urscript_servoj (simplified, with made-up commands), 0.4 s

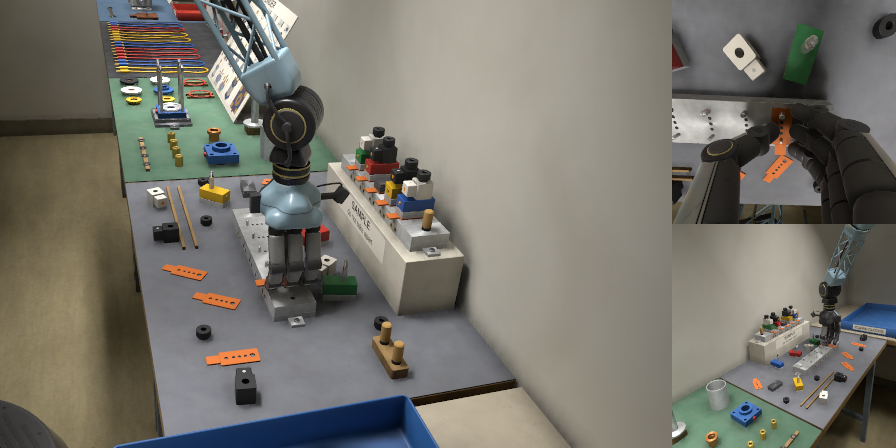R joints 35 45 -9 103 11 33 62, 559 -442 54, 1 0 -100, -39 -92 0, 12, tips 0 -18 175, 30 17 178, 0 17 178, -30 17 178. Torso joints 529. Camera -73 -1199 681, 62 63 -47, 74 -66 9
servoj([0.6130, 0.7817, -0.1495, 1.7960, 0.1988, 0.5730, 1.0900])
rq_move(235)
set_thumb([0.000, -0.018, 0.175])
set_index([0.030, 0.017, 0.178])
set_middle([0.000, 0.017, 0.178])
set_ring([-0.030, 0.017, 0.178])
set_torso([0.529])

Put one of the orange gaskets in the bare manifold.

servoj([0.6096, 0.7623, -0.1552, 1.8058, 0.1998, 0.5822, 1.0961])
rq_move(219)
set_thumb([0.000, -0.024, 0.176])
set_index([0.030, 0.020, 0.178])
set_middle([0.000, 0.020, 0.178])
set_ring([-0.030, 0.020, 0.178])
